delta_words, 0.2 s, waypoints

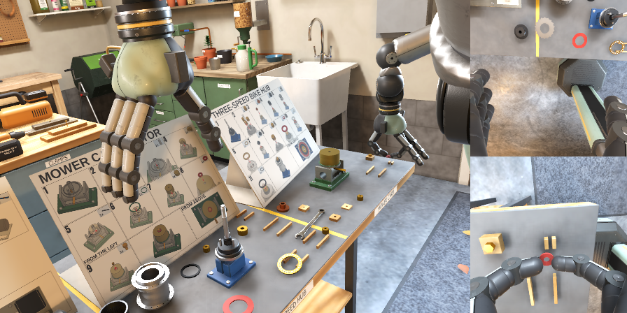R 432 509 1085, 4 100 -2, 77 -4 -64, 8, tips 0 -15 128, 23 99 132, 0 11 130, -23 97 134. L -99 175 426, 0 100 -1, 68 1 73, 126, tips 0 76 145, 23 -74 147, 0 -74 147, -23 -74 147. Base. Camera 535, -4 39 92, 99 11 0

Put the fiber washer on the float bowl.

R left 27 up 17 near 10 tipaway 1 close 2t500500500i500499501m500498499r500499501 L right 0 B500500500
